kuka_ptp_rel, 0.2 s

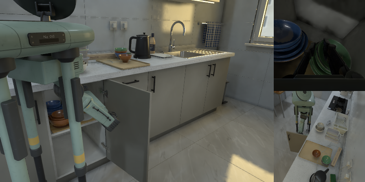R joints 26 41 -81 110 -135 51 -18, 659 448 567, 26 82 -50, 96 -16 24, 25. Torso joints 434. Base. Camera -392 -631 1150, 86 39 -34, 42 -91 2

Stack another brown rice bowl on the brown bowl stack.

PTP_REL {A1 0.14, A2 -0.10, A3 0.10, A4 0.08, A5 0.33, A6 -0.24, A7 -0.09}
